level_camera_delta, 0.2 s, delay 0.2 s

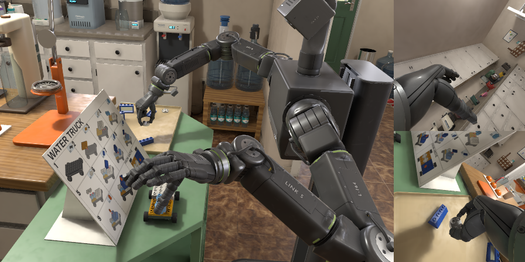R -175 611 1201, 0 100 1, -82 0 -58, 16, tips 13 19 104, 13 59 105, 6 37 57, -8 35 52, -18 33 47. L -68 352 436, -69 50 -52, 40 87 30, 81, tips 13 10 103, 18 -89 104, 3 -90 105, -11 -90 102, -24 -88 86. Base. Camera 690, 2 47 88, 100 -4 0

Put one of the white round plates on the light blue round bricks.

R549491393499500499485t500504499i500496499m500500500r500500500l500500500 L500500500t500500500i500500500m500500500r500500500 B500500500
